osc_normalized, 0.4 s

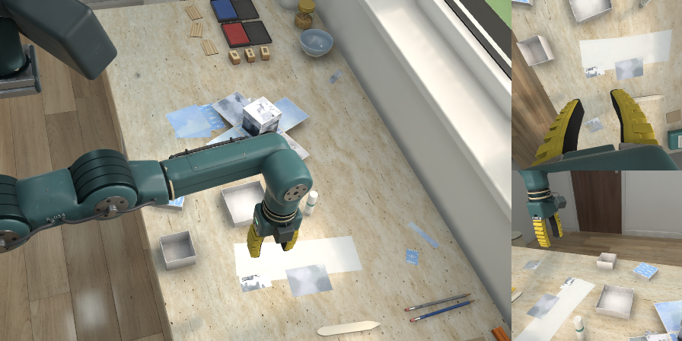R 578 -8 190, 0 0 -100, 100 -2 0, 49. Camera 272 -518 1168, 27 56 -78, 95 -30 11

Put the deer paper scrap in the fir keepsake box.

[0.002, 0.003, -0.214, 0.000, 0.000, 0.000, -0.05]
